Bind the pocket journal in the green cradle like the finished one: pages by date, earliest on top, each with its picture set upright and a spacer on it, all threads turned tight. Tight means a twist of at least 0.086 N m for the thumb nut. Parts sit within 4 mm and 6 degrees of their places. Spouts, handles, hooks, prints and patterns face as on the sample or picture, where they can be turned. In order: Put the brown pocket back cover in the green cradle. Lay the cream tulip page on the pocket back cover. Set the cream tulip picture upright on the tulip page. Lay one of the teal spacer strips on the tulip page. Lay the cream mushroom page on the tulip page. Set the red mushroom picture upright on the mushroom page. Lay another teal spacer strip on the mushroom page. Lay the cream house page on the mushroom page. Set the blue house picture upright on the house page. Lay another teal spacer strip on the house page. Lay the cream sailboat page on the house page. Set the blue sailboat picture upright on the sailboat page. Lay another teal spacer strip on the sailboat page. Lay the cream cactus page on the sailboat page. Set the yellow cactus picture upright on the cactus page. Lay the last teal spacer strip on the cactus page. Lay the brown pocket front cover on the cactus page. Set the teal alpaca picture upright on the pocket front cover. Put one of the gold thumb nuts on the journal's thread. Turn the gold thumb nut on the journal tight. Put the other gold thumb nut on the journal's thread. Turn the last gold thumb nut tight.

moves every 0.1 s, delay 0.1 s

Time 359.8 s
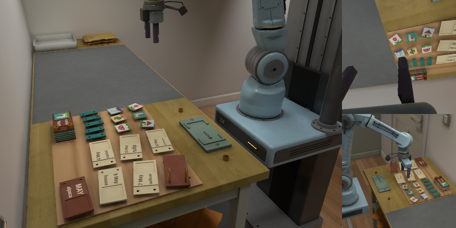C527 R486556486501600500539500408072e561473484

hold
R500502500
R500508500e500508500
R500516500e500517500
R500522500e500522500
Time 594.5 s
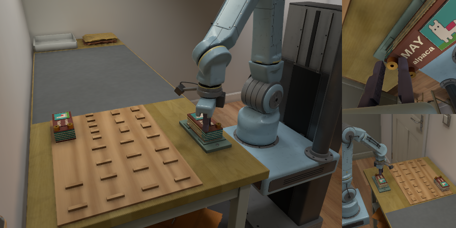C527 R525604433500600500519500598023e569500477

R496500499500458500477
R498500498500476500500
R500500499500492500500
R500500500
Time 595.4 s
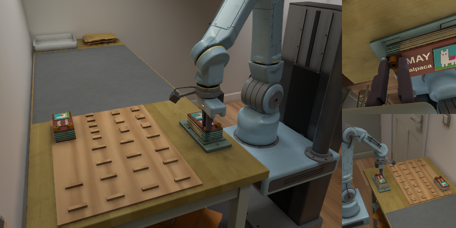C527 R524604432500600500471500596015e568500476

R503500501500540500500
R503500500500548500500
R503500500500548500500
R503500499499548500500
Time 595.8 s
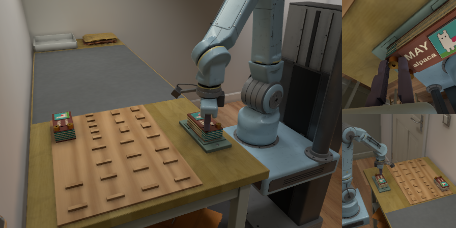C527 R525604432500600500517500598015e569500476

R503500498499548500500
R503500498500548500500
R502500498500547500500
R502500497500548500500
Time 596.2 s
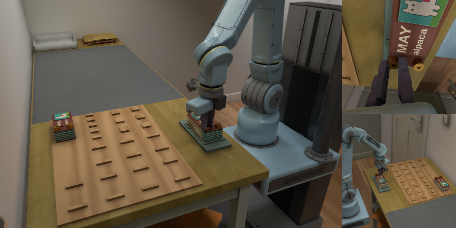C527 R526604431500600500578500563015e569500476

R501500497500548500500
R500500497499548500500
R500500497499548500500
R499500497500549499500
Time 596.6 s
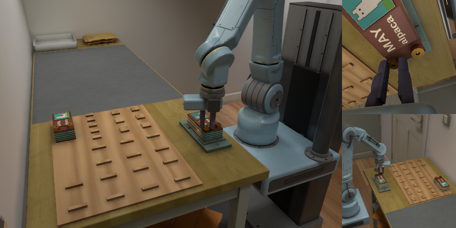C527 R526604430500600500599500487015e569500476

R498500497500550499500
R498500497500551500500
R498500498500550500500
R497500498499549499500
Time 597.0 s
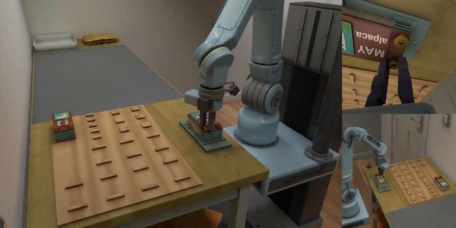C527 R526604429500600500564500423015e568500475

R497500499499550499500
R497500500500550500500
R497500500500550500500
R497500501499550500500
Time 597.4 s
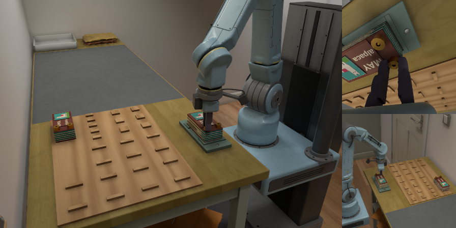C527 R524604428500600500505500400015e567500474

R497500501499551500500
R497500502499552500500
R497500503499551499500
R498500503499550499500
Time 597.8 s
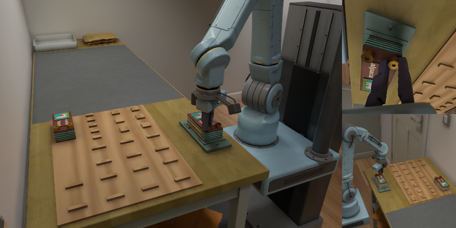C527 R523604429500600500434500425015e567500474

R498500503500550500500
R499500503500549500500
R500500504499550500500
R501500504499550500500
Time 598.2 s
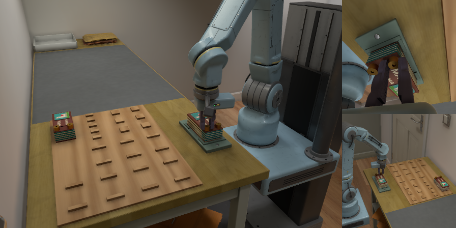C527 R522604430500600500401500490015e567500474

R501500504500550500500
R501500503500548500500
R501500502500533500500
R501500501500513500500
